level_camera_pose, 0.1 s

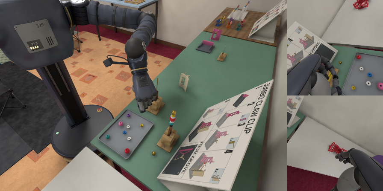R -458 200 176, 0 100 0, 63 0 -77, 96, tips 15 -12 123, 21 106 124, 4 106 125, -13 107 122, -28 104 102. L -18 444 379, -2 100 -1, -30 1 95, 1, tips 18 -34 106, 19 -57 108, 6 -44 64, -9 -41 57, -21 -40 52. Base. Camera 584, -1 70 71, 100 1 0
R386550294500600500563500423096t500500500i500500500m500500500r500500500l500500500 L495611345498600499470501595001t500500500i500500500m500500500r500500500l500500500 B500500500

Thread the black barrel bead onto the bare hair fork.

L499603351498600499456500590000t501497498i501504498m500499499r499499499l500499500
